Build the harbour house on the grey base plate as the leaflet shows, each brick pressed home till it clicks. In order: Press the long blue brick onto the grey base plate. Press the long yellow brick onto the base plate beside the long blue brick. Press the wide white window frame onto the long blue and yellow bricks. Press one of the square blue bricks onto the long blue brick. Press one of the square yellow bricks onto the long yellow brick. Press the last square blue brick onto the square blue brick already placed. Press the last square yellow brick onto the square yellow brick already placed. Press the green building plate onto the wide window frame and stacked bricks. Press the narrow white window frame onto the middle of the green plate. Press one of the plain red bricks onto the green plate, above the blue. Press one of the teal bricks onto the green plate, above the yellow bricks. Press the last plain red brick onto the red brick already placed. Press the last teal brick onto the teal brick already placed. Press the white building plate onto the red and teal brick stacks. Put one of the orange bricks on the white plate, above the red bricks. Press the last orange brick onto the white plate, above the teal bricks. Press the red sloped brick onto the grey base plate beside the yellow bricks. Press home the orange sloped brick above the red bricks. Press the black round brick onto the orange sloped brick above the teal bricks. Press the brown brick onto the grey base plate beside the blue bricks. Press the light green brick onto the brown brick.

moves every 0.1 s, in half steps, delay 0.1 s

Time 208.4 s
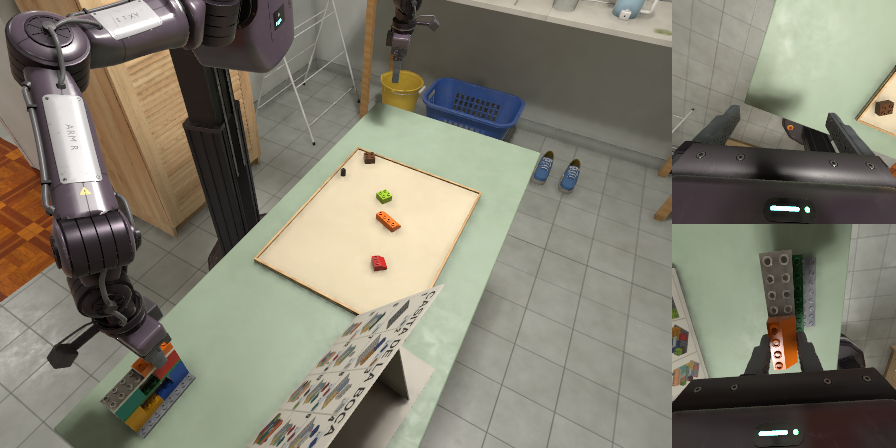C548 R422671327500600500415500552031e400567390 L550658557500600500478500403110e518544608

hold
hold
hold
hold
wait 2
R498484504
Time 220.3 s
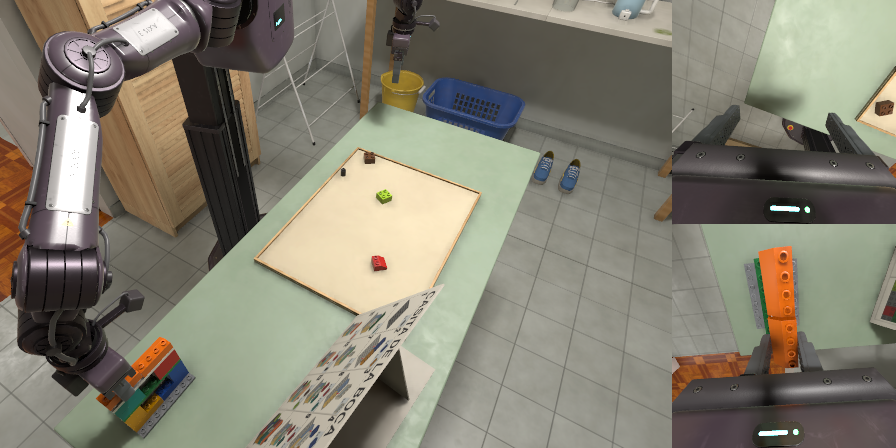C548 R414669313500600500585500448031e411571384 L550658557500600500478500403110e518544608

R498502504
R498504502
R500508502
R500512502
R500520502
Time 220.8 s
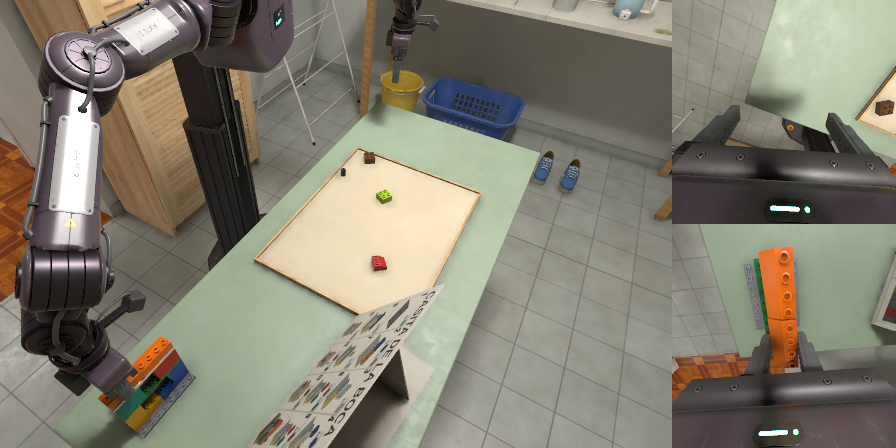C548 R414670314500600500585500448031e411571384 L550658557500600500478500403110e518544608

R500524502
R500522502
R500518502
R500512502
R500504502
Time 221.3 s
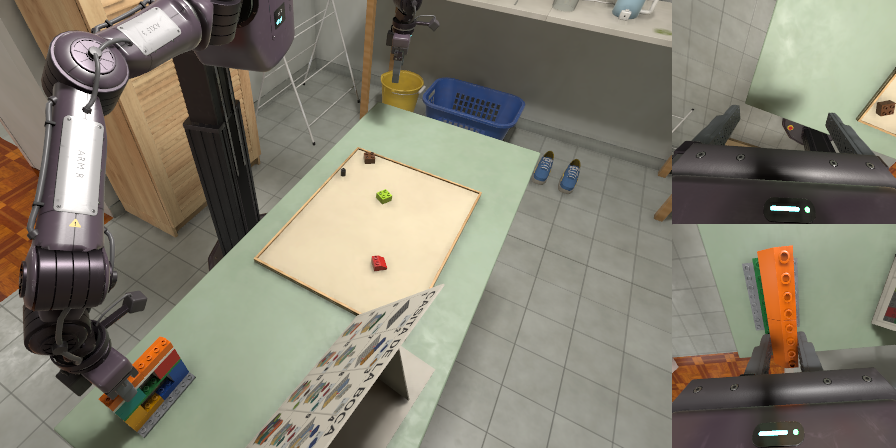C548 R414671314500600499585500448031e412572383 L551658558500600500478500403110e518544608

hold
hold
hold
R498498502500500500500
hold
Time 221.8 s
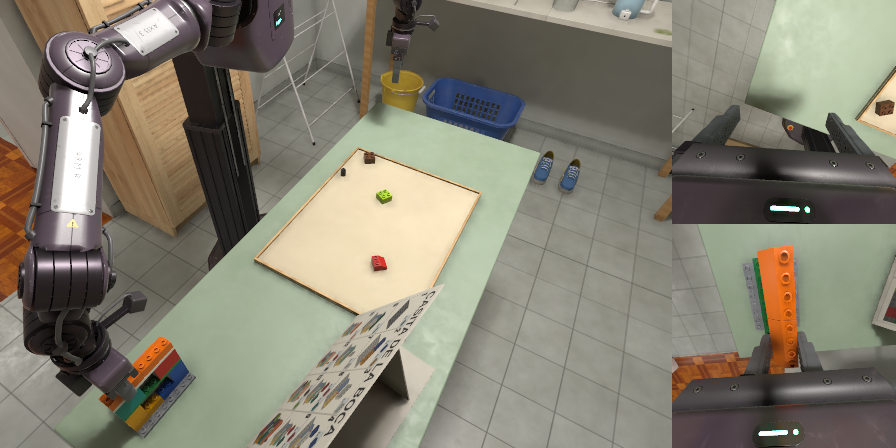C548 R414671314500600499585500448031e411571384 L550658557500600500478500403110e518544608

hold
R498498502
R498498502500500500523
hold
hold
hold
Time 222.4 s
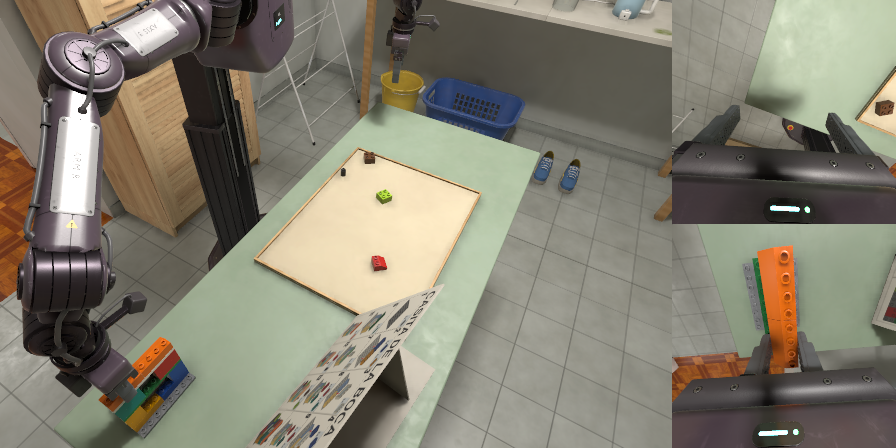C548 R414671313500600499585500448031e411571384 L550658557500600500478500403110e518544608

hold
hold
hold
R500484504
R500464506502500500500
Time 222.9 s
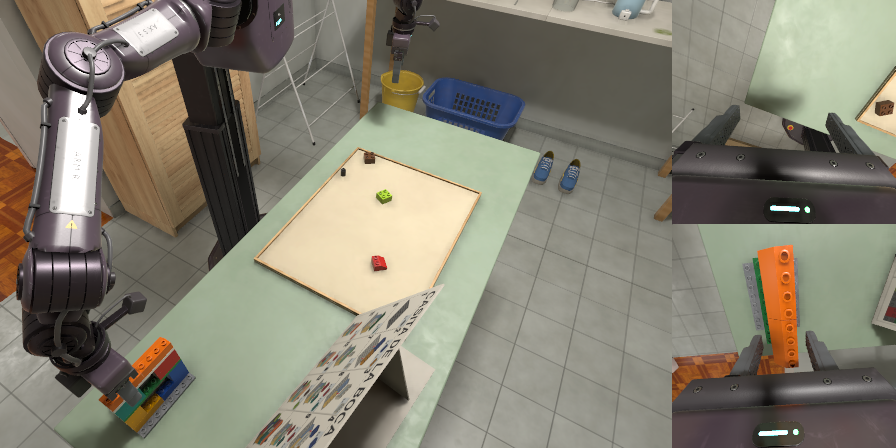C548 R414670313500600500585500448054e411571384 L550658557500600500478500403110e518544608

R513446517502498500500
R532436532502492498500
R554450552502480498500
R575476573504468498500
R586500580506456498500
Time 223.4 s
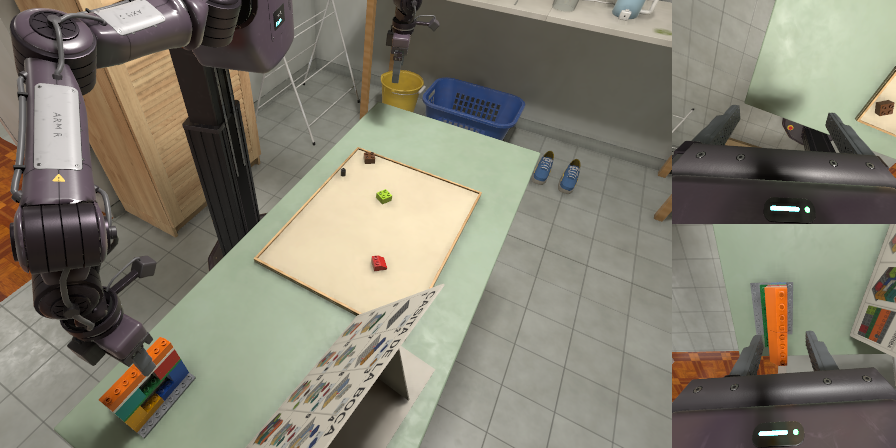C548 R423658322500600501590500457054e404565388 L550658557500600500478500403110e518544608

R586514578508448497500
R584522574510442497500
R579526572510440499500
R577528573510440499500
R577530573510440501500
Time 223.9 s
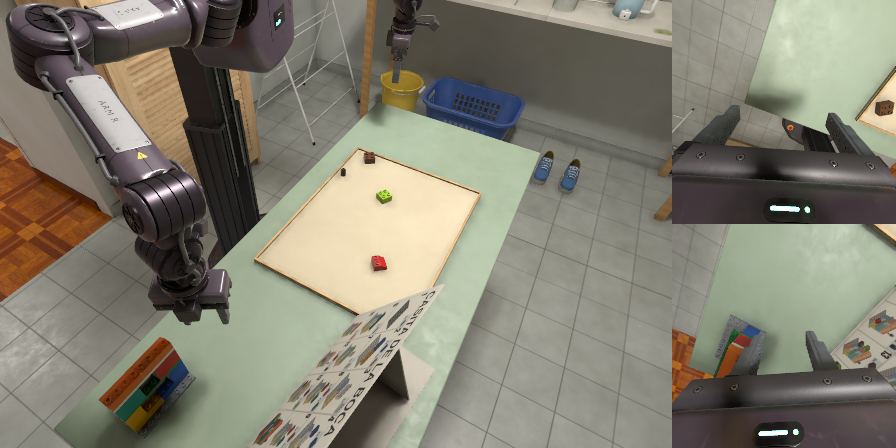C548 R447663342499600509600500509054e403564389 L550658557500600500478500403110e518544608

R577530571510440503500
R577532569508440503500
R575532569508440503500
R577528567508440505500
R577526567506442506500
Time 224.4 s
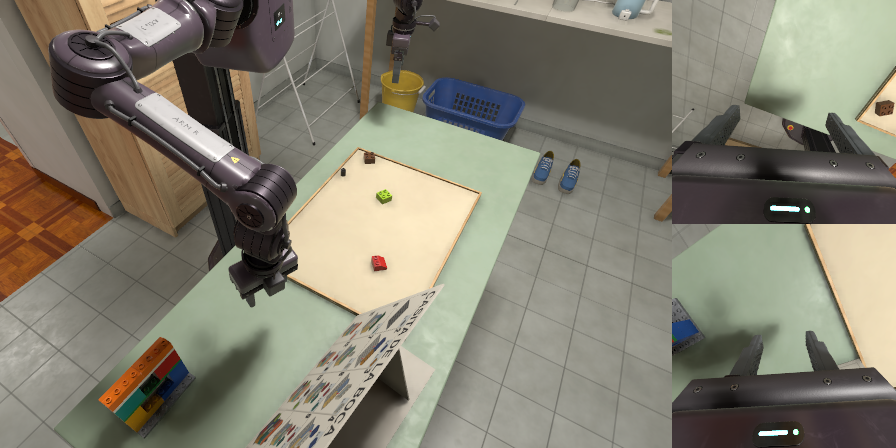C548 R469672361488598515578500563054e416570382 L550658557500600500478500403110e518544608

R579526564506442506500
R570522557505446508500
R562516550502454506500e580532494
R557514544502458506500e582516500
R568514547502452506500e605504504
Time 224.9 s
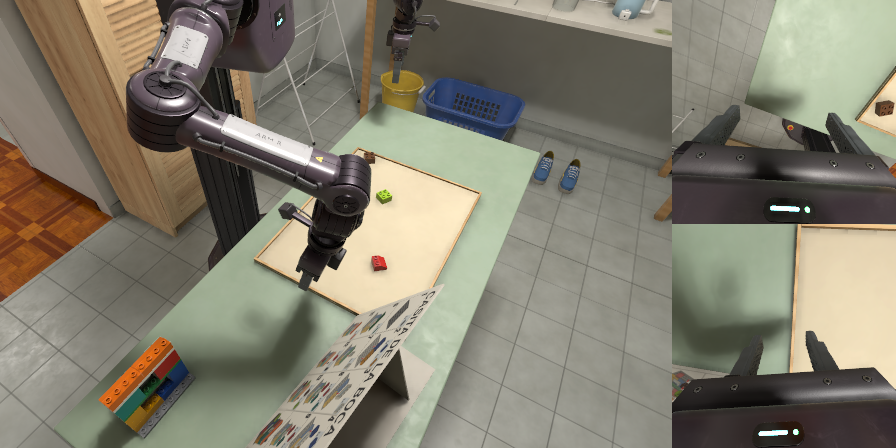C548 R491679378475596509533500595054e442581378 L551658557500600500478500403110e518544608

R580514554501446508500e624500517
R592508555501448508500e633492530
R590510556501454508500e636480544
R587506544498466504500e622474553
R577502539498478502500e602480557
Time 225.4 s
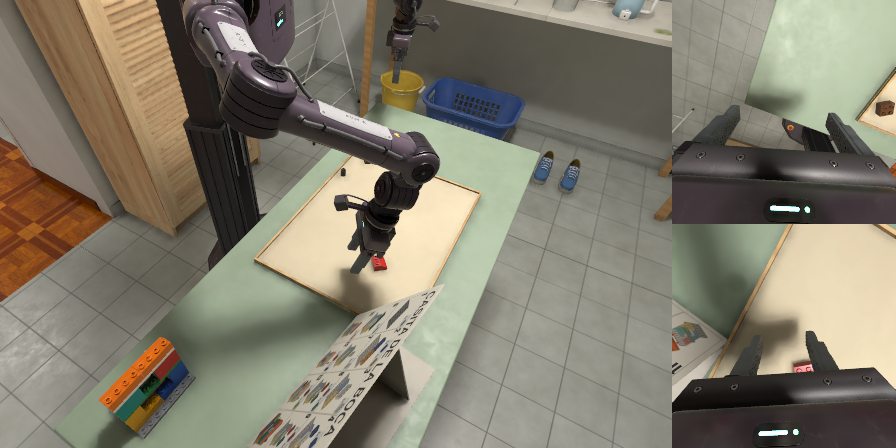C548 R516682391466594496488500599054e477577387 L551658557500600500478500403110e518544608

R558510532500488500500e576498549
R542520525500494500500e553514542
R525524516e536522531
R513522511
R504512506
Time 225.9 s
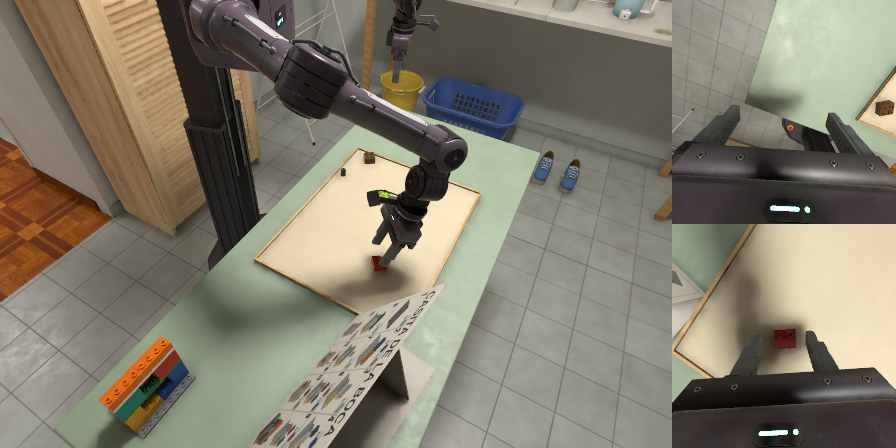C548 R527687397466594494482500598054e490580396 L550658557500600500478500403110e517544608

hold
hold
hold
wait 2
R496500498
hold
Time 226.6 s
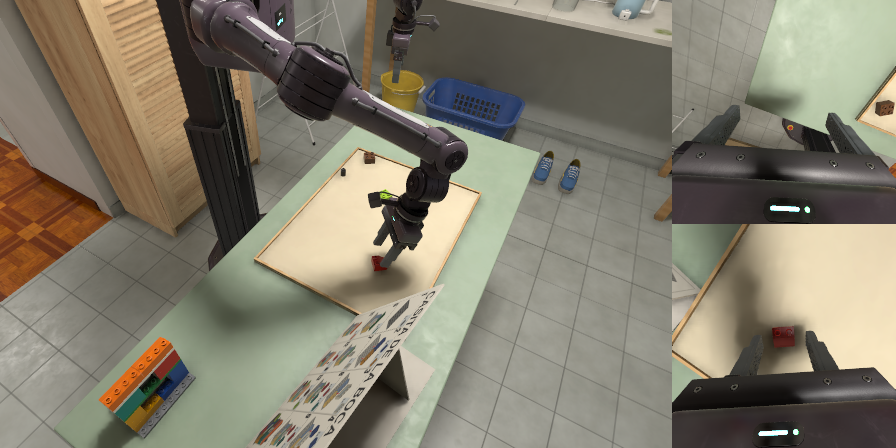C548 R527688397466594494482500598054e490580396 L551658557500600500478500403110e517544608

hold
hold
R498508500
R498520498
R498526498
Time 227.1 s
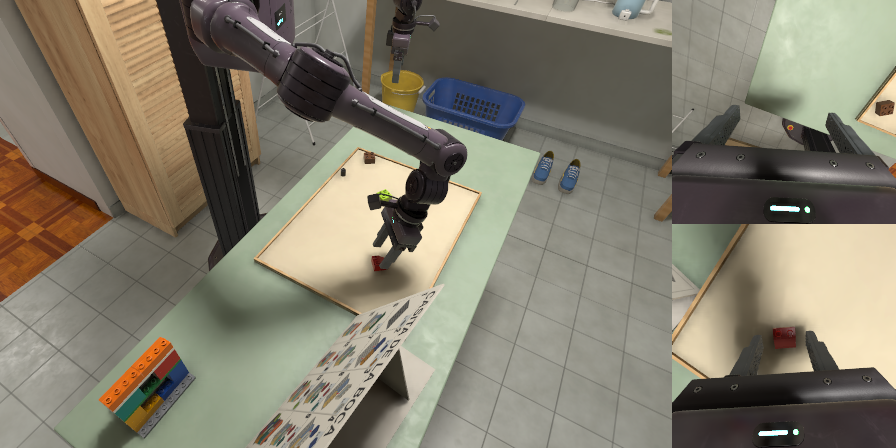C548 R527690397466594494482500598054e490581397 L550658557500600500478500403110e518544608

R498528500
R498520502
R496510500
R498504500
hold
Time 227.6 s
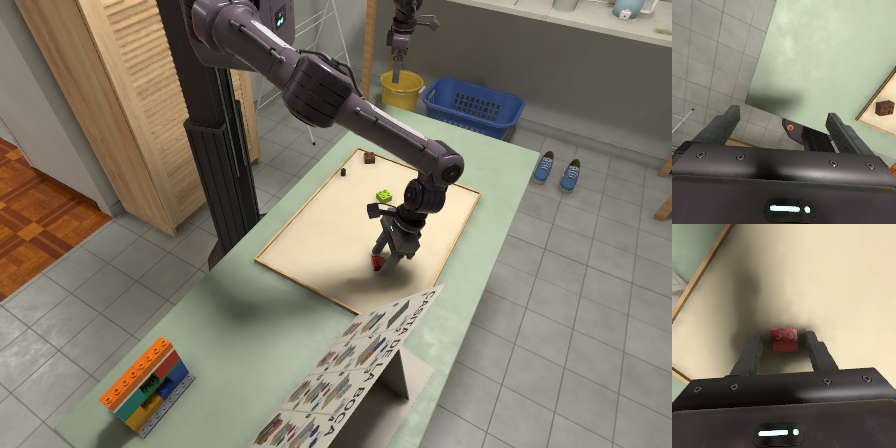C548 R527695397466594494482500598054e491584398 L551658557500600500478500403110e518544608

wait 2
R498498500500500500460
R496498500500500500460
R496498500500500498460
hold
R498498500500500500460
hold
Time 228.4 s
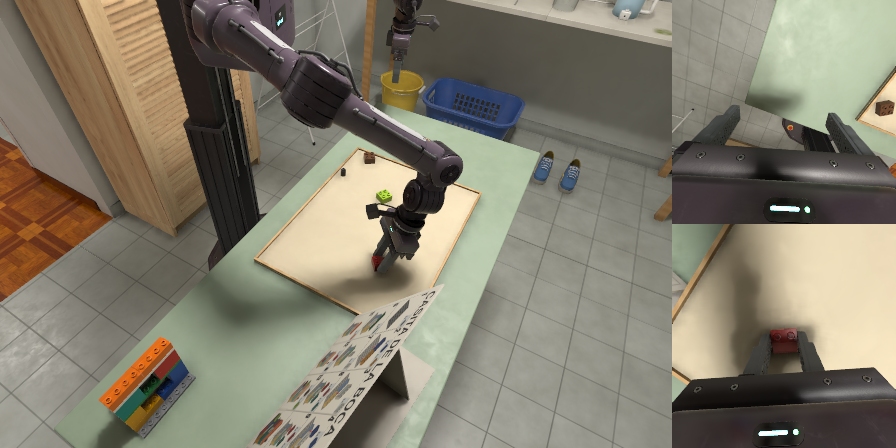C548 R527695397467594494482500598031e491584398 L550658557500600500478500403110e517544608

R494488500
R488470497
R469456488500498500500
R440454474500494500500
R415458460500486500500
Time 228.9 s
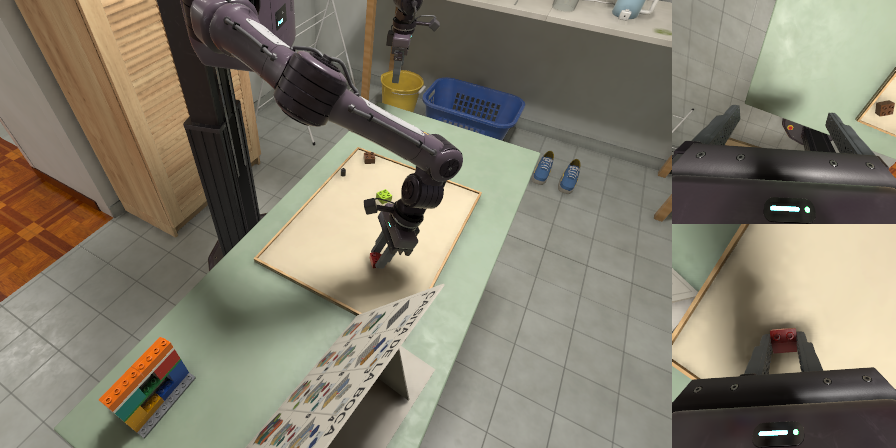C548 R522688395467594493481500598031e483579391 L551658558500600500478500403110e517544608

R398462451500474500500e414464448 Le504500496
R392466450500462502500
R392472448500454502500
R392476446500448502500
R394478450500442500500
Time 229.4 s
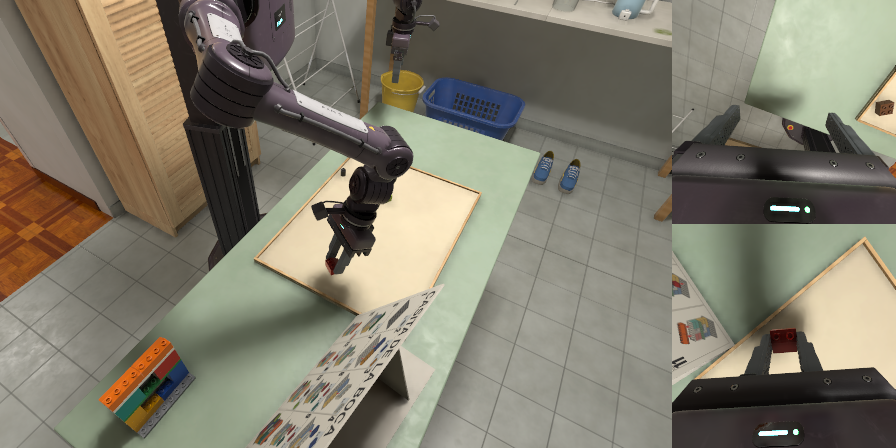C548 R497680383470594484454500589031e459572380 L550658557500600500478500403110e517544608

R394478452500440500500
R392478452500442500500e329534520 Le504500496
R392478450500442500500e328514541
R390476444498440502500e340484562
R396476447498440500500e354472583 Le504500498
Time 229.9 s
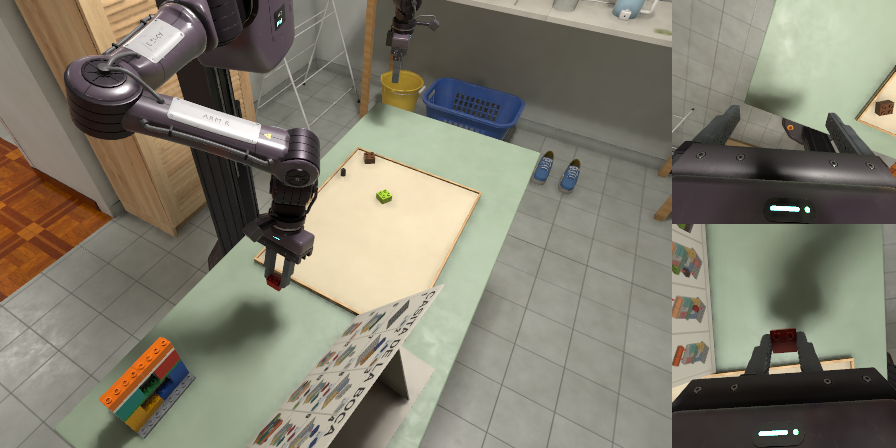C548 R468674368483594471414500551031e413578383 L550658557500600500478500403110e518544608

R398478451500442500500e371470596
R396476451498442500500e387472606
R398476453500442498500e413466603
R394478454500440500500e440450591
R394476454500440500500e463450571
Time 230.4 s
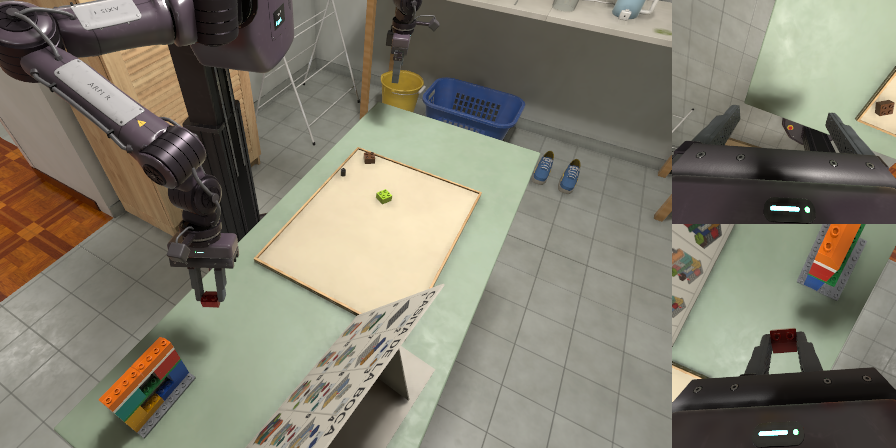C548 R436667353503594467400500492031e377566414 L550658557500600500478500403110e518544608

R396478451498440500500e478462552
R396482451498440500500e492472527
R398494449500440500500e504480500
R404508443500442500500e519496464
R419534438500446500500
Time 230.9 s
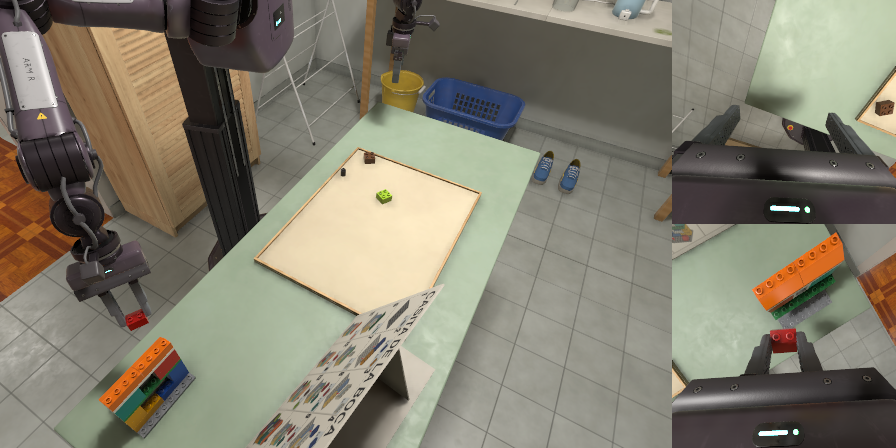C548 R407663339521594473421500439031e376559418 L550658557500600500478500403110e518544608

R447564436500454500500
R478580441498466500500
R503582456498478500500
R516572469498486500500
R521558480
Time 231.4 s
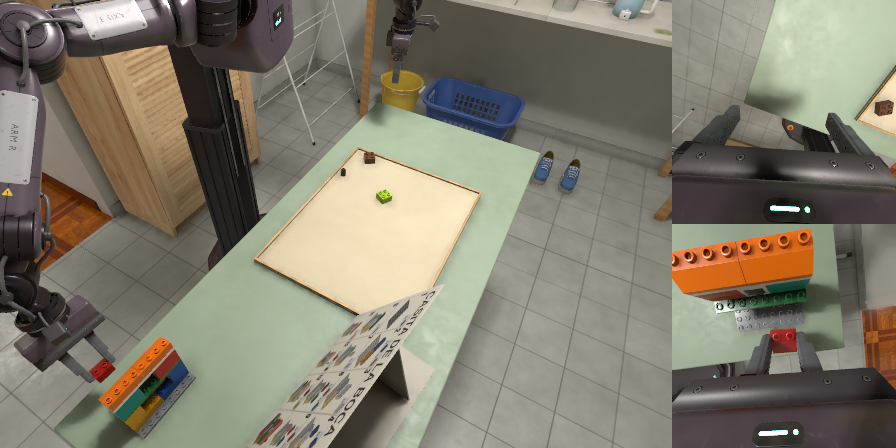C548 R398681324529594482445501417031e386571401 L550658557500600500478500403110e518544608

R519546489500498502500
R514532493
R510518493
hold
R500500502
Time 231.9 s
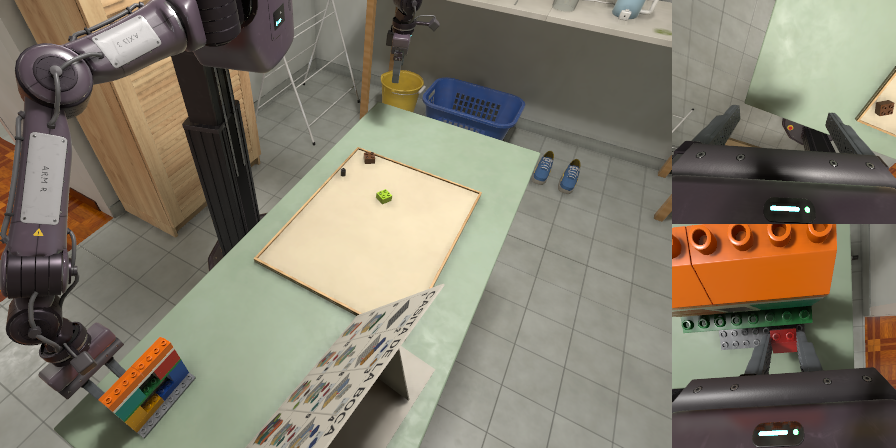C548 R403692319529594482448500415031e393580395 L550658557500600500478500403110e518544608

hold
hold
hold
hold
R500498504
hold
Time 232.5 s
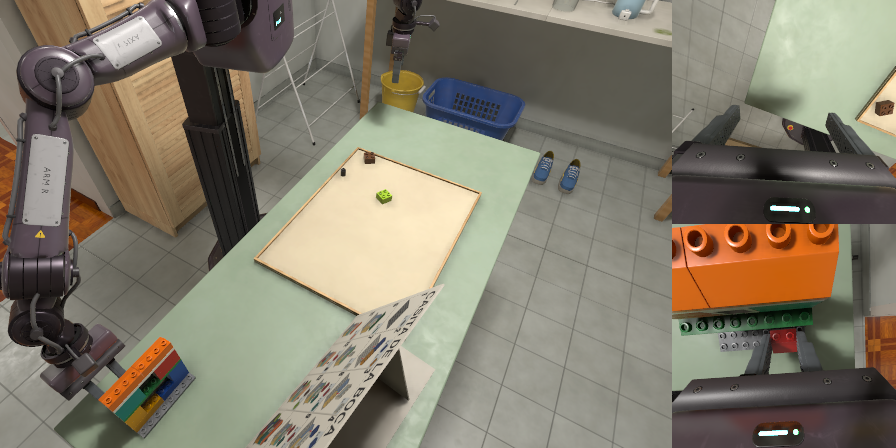C548 R403692319529594482448500415031e393580395 L550658557500600500478500403110e518544608

hold
R502502502
R506506502
R504504500
R500502502
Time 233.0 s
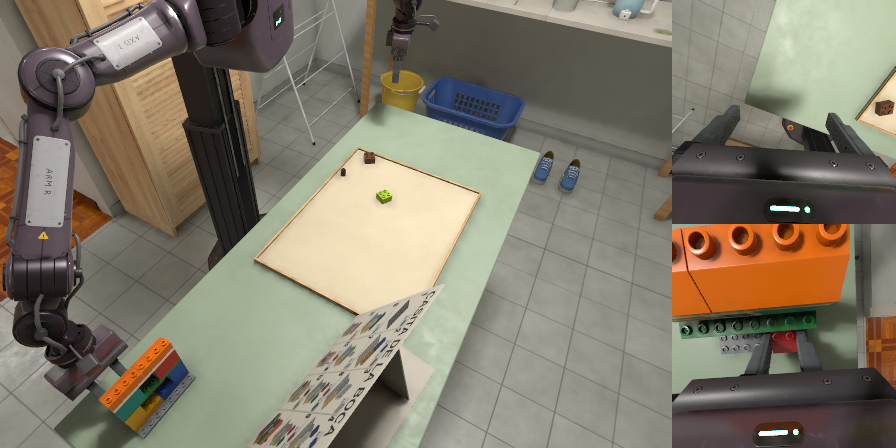C548 R404694320529594482448500415031e394581395 L550658557500600500478500403110e518544608

R498502502
R498502502
R498502502
R498504502
R498508502e500518504
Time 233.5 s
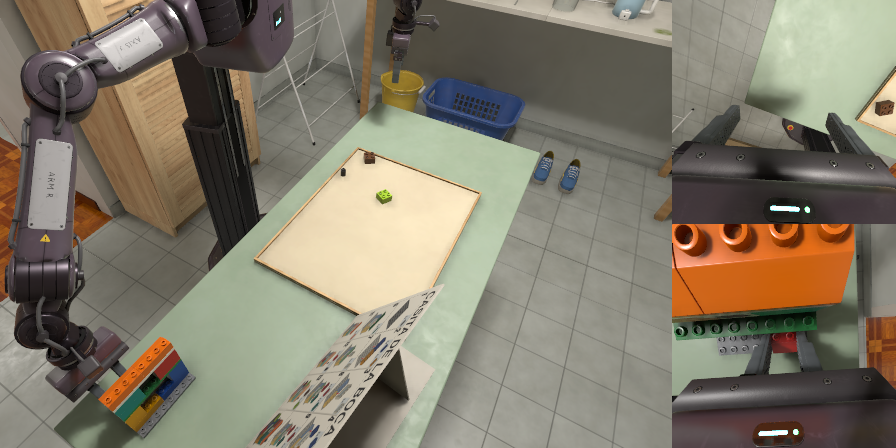C548 R404695319529594482448500415031e394582394 L550658557500600500478500403110e518544608

R498512502e498528506
R498518502e502530506
R498522502e504532506
R498520504
R498518504
